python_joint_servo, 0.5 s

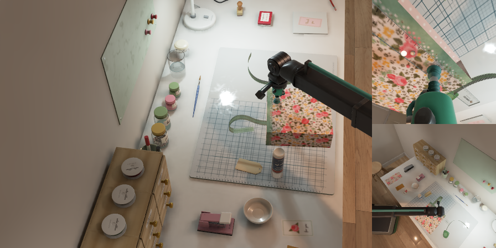R joints -4 82 232 220 0 -82 74, 971 64 84, 0 0 -100, 94 35 0, 0. Torso joints 663. Camera 24 951 1502, 57 -30 -76, -55 -83 -8
arm.servo_j([-0.068, 1.435, 0.232, 0.220, 0.002, -1.439, 1.286])
arm.gripper.move(0.000)
torso.move(0.663)

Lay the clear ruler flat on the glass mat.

arm.servo_j([-0.068, 1.476, 0.230, 0.218, 0.002, -1.480, 1.286])
